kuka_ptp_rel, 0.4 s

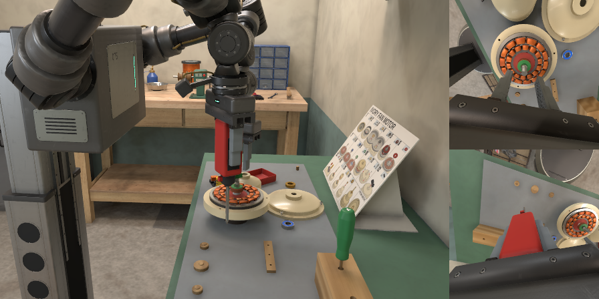R joints 131 39 -116 130 -71 24 145, 416 -261 294, 0 0 -100, -54 84 0, 42. L joints 109 -1 -108 109 -67 12 82, 424 0 181, 0 0 -100, 89 -46 0, 43. Torso joints 751. Base. Camera 463 -957 539, -7 95 -32, 100 8 2

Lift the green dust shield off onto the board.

R: PTP_REL {A1 -0.04, A2 -0.09, A3 -0.01, A4 -0.11, A5 0.00, A6 0.02, A7 -0.03}
R: GRIP(29.6)
L: PTP_REL {A1 -3.23, A2 -0.64, A3 -1.97, A4 -1.08, A5 0.81, A6 -3.22, A7 -0.80}
